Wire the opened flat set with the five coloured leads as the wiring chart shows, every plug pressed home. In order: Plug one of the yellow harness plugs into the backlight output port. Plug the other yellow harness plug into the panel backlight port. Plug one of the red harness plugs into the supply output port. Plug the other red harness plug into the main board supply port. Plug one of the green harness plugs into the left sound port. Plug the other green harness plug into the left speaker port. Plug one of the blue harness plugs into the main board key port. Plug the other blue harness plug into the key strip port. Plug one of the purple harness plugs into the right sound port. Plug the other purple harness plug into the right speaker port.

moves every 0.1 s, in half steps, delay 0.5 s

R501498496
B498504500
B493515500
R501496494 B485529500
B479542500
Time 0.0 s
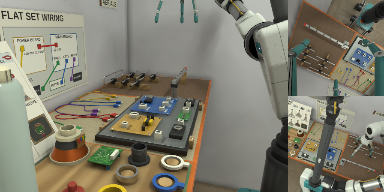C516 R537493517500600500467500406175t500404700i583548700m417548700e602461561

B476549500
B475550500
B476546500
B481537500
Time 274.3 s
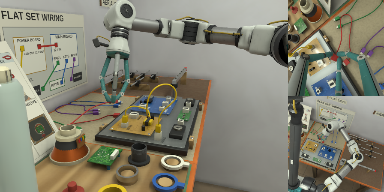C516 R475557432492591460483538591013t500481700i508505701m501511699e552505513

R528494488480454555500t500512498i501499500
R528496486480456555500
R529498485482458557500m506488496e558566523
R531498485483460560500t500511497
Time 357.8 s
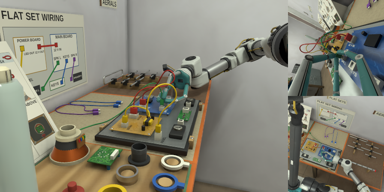C516 R517559440452525416516597520006t500493699i516501705m495504699e633525537

Rt500512494m503501499
Rt500513494m505502497
R502506499
R502510499
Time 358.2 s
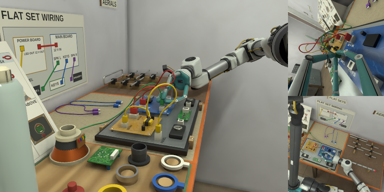C516 R517560440452525416516597520009t500490701i515499705m493503700e633526537

hold
R500510498
hold
hold
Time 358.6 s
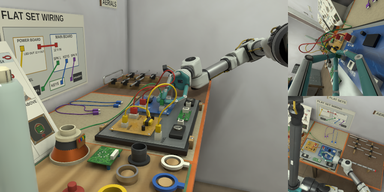C516 R517560440452525416516597520007t500492700i515500705m493504701e633526537

R501510496
R501514496
hold
hold
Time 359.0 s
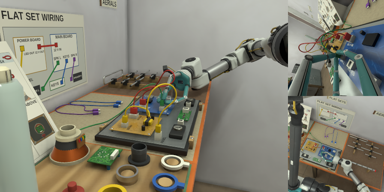C516 R517560440452525416516597520008t500492700i515499705m494504700e633526537

hold
hold
R501502496t500505499m501498500
R501496496t500508499
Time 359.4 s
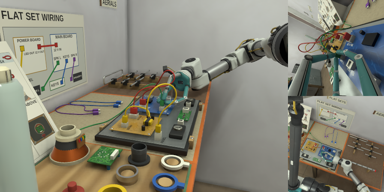C516 R518561440452525416516597520008t500491700i515498705m494504700e633526537

R501490496t500512498m502497499
R501486496t500515496m504498498
R501488496t500517494m505498498
Rt500515494m505499498
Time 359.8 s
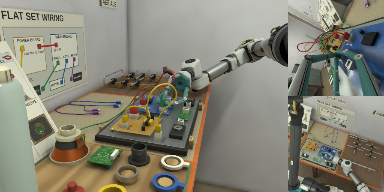C516 R517561440452525416516597520008t500491700i515498705m494504700e633526537

hold
hold
hold
R501494496
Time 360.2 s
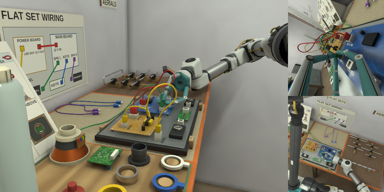C516 R517560440452525416516597520006t500493701i515501705m493503700e633526537

R501492496
R501492496
hold
hold
hold
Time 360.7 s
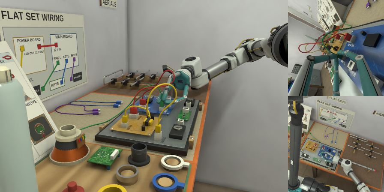C516 R517560440452526416516597520005t500497699i515503705m494505700e633526537

Rt500494500i510506500m495503500
Rt500489500i512507500m491505500
Rt500489501i512507500m490506500
Rt500495501i506505498m498501500
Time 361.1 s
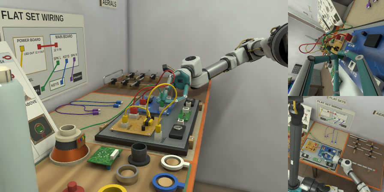C516 R517559439452526416516597520003t500500698i515504705m494505700e632526537

Rt500499501i500503497m502498500
Ri498502497m504497500
Rt500499501i497501497m502498500
hold
Rm500499500
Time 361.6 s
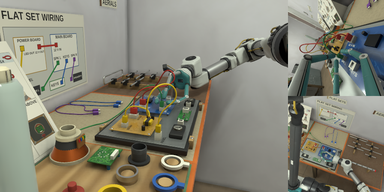C516 R517559439452526416516597520023t500491698i526510705m486510700e633525537

Ri499500499
hold
hold
R507488512
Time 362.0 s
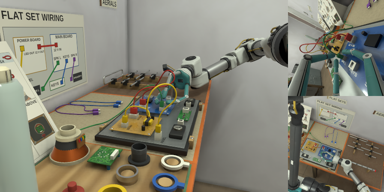C516 R517559439452526416516597520021t500491699i524513701m488507700e633525537

R511478530502500500500
R501456554514496510500
R485436566530490522500t500499500
R461424566544484532500
R441422555554480538500
R423432534558478541500e413500509
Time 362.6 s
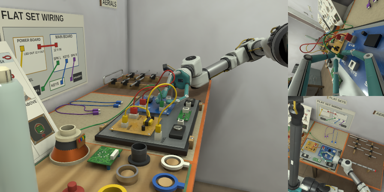C516 R518558440452526416516597520020t500490699i523513699m488507699e633525537

R412444513560474542500e386502509
R407458491560472540500
R407470475561468538500
R410478463561466538500
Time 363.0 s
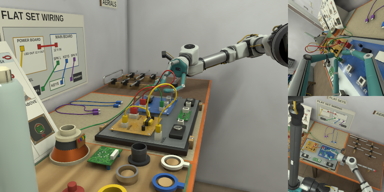C516 R515550450454533418504593535021t500489699i523513699m488507699e635521538

R414482458559464537500
R419486455557462535500
R419488453558460533500
R421492451556458531500
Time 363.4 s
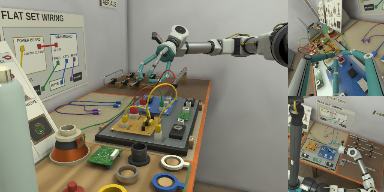C516 R502543453456548424477576561021t500489699i523513699m488507699e619521539

R424496448556456531500e376460452
R430500443555452528500
R436504436555450526500
R441512432554448524500
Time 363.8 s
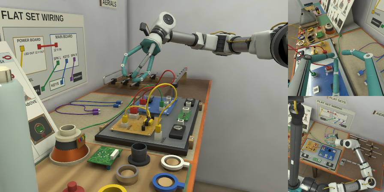C516 R488541448459562433451547573021t500489699i523513699m488507699e597519537

R446516427552448523500
R454522422550446521500
R461526418551444519500
R466530413550442515500
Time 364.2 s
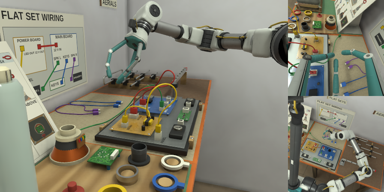C516 R477542441464574444428516567021t500489699i523513699m488507699e576513530

R467534411548440512500
R465536409547438510500e413470394
R464542406546436507500e416474384
R457546407544436507500
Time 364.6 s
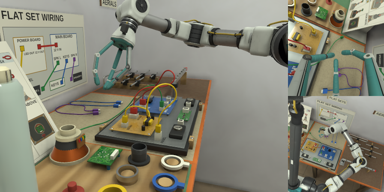C516 R468546430469584456411490544021t500489699i523513699m488507699e559507519

R449552407542436504500
R440558417536444503500
R438558429529454499500
R454542451518470501500
